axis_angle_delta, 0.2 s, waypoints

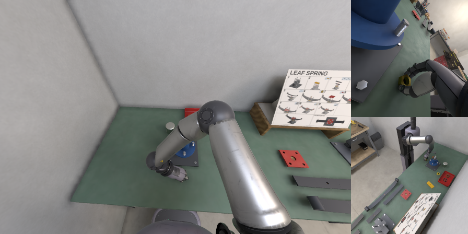R 294 1 14, 0 0 -100, -16 -99 0, 25, tips 12 21 104, 20 58 105, 5 58 105, -8 34 52. Base. Head 4 49. Camera 129 5 646, 66 5 -75, 7 -100 0

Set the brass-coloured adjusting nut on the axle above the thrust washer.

position: 0.1 0.0 0.1; gripper: 1.0; thumb: 0.2 1.7 -0.5; index: -0.1 -0.9 -0.3; middle: 0.0 -0.7 -0.3; ring: 0.0 0.0 -0.3
